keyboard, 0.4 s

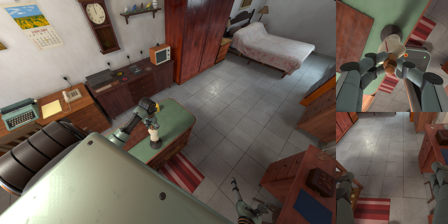R 375 663 29, 58 50 64, 73 3 -68, 126, tips 0 -75 146, 12 74 147, -12 74 147. L -117 682 405, 0 100 0, 90 0 -43, 11, tips 0 14 145, 12 -15 146, -12 -14 146. Base. Head 30 52. Camera 967, -1 78 62, 100 1 0

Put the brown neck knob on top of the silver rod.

L> a2 s1 e43 x11
